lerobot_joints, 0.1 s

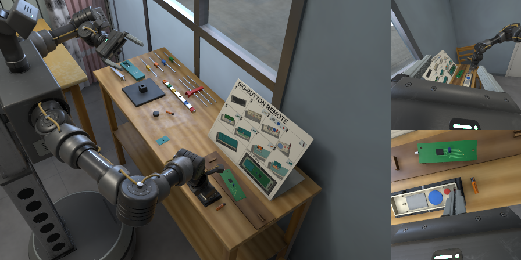R joints 102 81 -121 110 -51 -15 -66, 467 -533 45, 39 0 -92, 0 -100 0, 3. L joints 86 17 -54 136 -51 -37 -83, 403 -104 444, 33 -94 -7, -87 -28 -40, 110. Torso joints 695. Base. Camera 10 -1120 1133, 39 59 -71, 83 -56 0
{"right_j1.pos": 102.4, "right_j2.pos": 81.1, "right_j3.pos": -120.8, "right_j4.pos": 110.0, "right_j5.pos": -50.9, "right_j6.pos": -14.7, "right_j7.pos": -65.9, "right_grip.pos": 2, "left_j1.pos": 86.1, "left_j2.pos": 17.0, "left_j3.pos": -54.2, "left_j4.pos": 136.2, "left_j5.pos": -50.9, "left_j6.pos": -36.7, "left_j7.pos": -83.0, "left_grip.pos": 100, "t1.pos": 694.9, "forward.pos": 0.0, "left.pos": 0.0, "turn_left.pos": 0.0}

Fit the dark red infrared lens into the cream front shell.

{"right_j1.pos": 102.3, "right_j2.pos": 81.1, "right_j3.pos": -120.9, "right_j4.pos": 110.0, "right_j5.pos": -50.8, "right_j6.pos": -14.8, "right_j7.pos": -65.9, "right_grip.pos": 11, "left_j1.pos": 86.1, "left_j2.pos": 17.0, "left_j3.pos": -54.2, "left_j4.pos": 136.2, "left_j5.pos": -50.9, "left_j6.pos": -36.7, "left_j7.pos": -83.0, "left_grip.pos": 100, "t1.pos": 694.9, "forward.pos": 0.0, "left.pos": 0.0, "turn_left.pos": 0.0}
